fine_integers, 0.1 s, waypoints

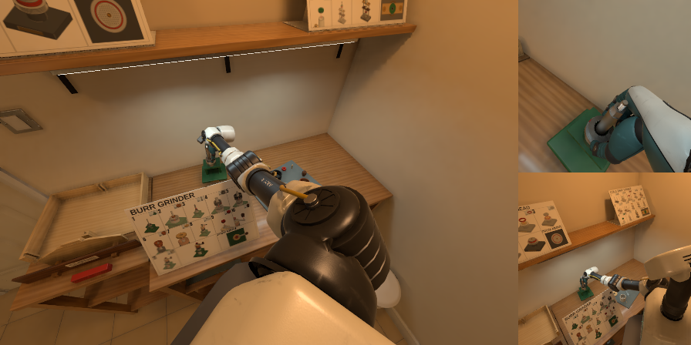R 638 -463 133, 10 27 -96, 93 -36 -1, 27, tips 15 18 124, 15 74 126, 6 45 62, -10 43 56, -22 42 51. Base. Head -55 49. Camera 39 -69 772, 38 -54 -75, -82 -58 0
63770,-46347,13259,-24338,-16746,-3470,2658,1521,1800,12443,1475,7397,12560,634,4520,6233,-1008,4325,5571,-2204,4187,5063,0,0,0,-9554,8468

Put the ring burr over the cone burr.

63724,-46318,14197,-24228,-16905,-3567,3640,1521,900,12443,1475,8397,12560,634,4420,6533,-1008,4225,5771,-2204,4087,5163,72,-8,6,-9468,8461
